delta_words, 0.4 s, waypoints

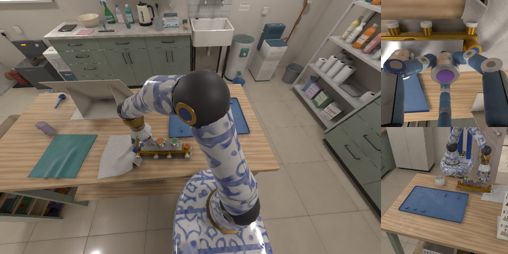R -220 594 341, -4 100 8, -87 -7 48, 33, tips 0 -23 145, 23 9 145, -21 14 146. Base. Head -4 54. Camera 1588, 0 81 59, 100 0 0

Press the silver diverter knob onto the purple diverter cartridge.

R down 11 away 1 close 15t500531481i461482472m539475469 B500500500
